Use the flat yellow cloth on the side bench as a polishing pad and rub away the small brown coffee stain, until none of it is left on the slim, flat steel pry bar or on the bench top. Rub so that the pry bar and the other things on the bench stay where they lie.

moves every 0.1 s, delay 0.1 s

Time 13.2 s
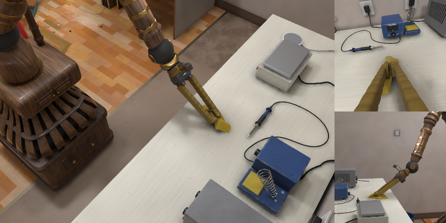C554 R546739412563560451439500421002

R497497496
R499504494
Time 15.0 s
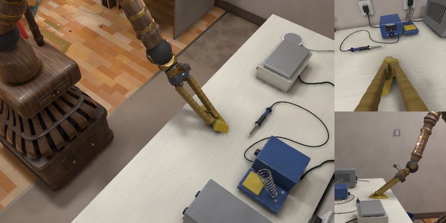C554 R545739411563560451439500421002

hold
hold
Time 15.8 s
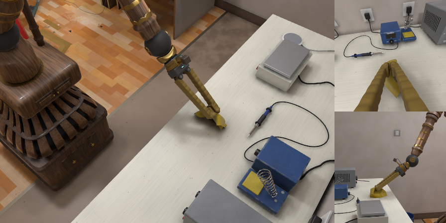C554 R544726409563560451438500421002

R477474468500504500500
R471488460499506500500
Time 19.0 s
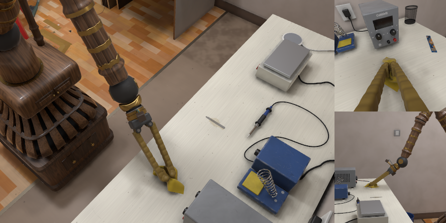C554 R502739352544561435417500444002

hold
hold
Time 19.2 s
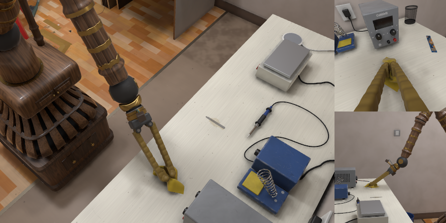C554 R502739352544561435417500444002

hold
hold
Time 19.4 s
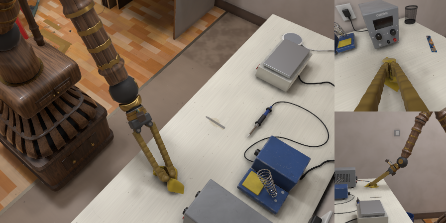C554 R502739352544561435417500444002

hold
R500500500500500500540
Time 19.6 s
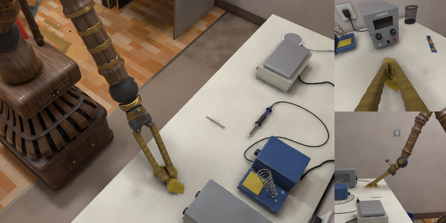C554 R502739352544561435417500444002

R500500500500500500540
R500500500500500500540
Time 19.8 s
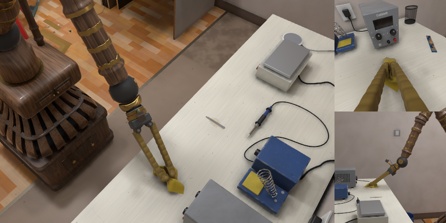C554 R502739352544561435417500444002

R500500500500500500540
R500500500500500500540
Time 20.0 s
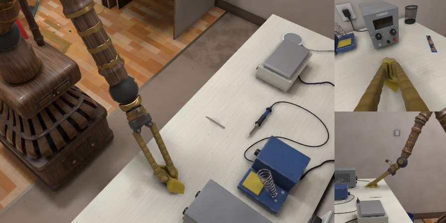C554 R502739352544561435417500444012

R500499500500500500534
hold
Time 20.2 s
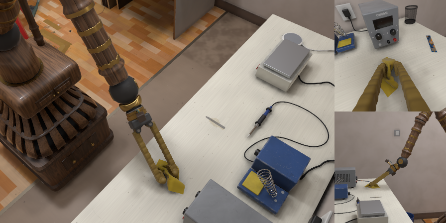C554 R502739352544561435417500444029

hold
R500500500
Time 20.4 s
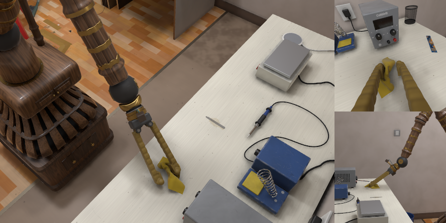C554 R502739352544561435417500444047

hold
R500498500500500500540
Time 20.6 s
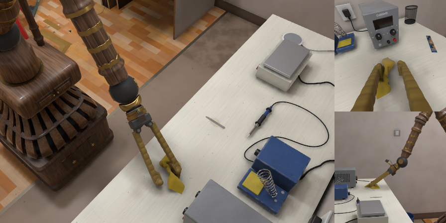C554 R502739352544561435417500444050

R499491501500500500540
R497482505500500500540
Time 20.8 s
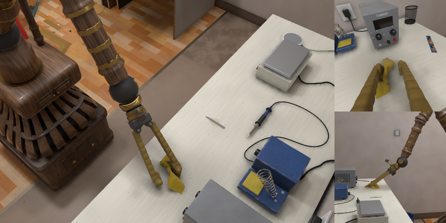C554 R502738352544561435417500444058

R492471512500500500538
R487463519
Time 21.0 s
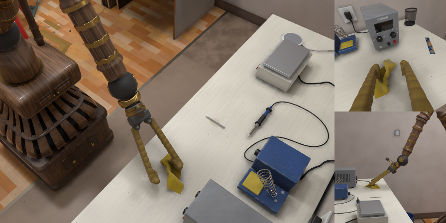C554 R501734353544561435417500444075

R482461526
R481465528
